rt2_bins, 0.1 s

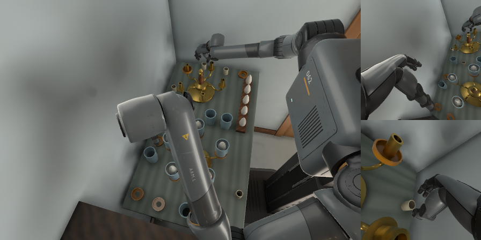R 412 -689 86, -12 -19 -97, 85 -52 0, 46, tips 17 15 124, 26 78 125, 6 78 124, -13 40 67. L 559 48 524, 0 -1 -100, -62 78 -1, 96, tips 17 13 122, 29 -106 123, 6 -107 125, -13 -40 67. Base. Camera 394 319 1018, 12 -51 -86, -99 -9 -8

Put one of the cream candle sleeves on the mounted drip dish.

0 127 127 124 127 128 125 129 128 128 128 128 128 128 128 128 128 128 128 128 128 128 128 128 128 128 0 128 128 128 128 128 128 128 128 128 128 128 128 128 128 128
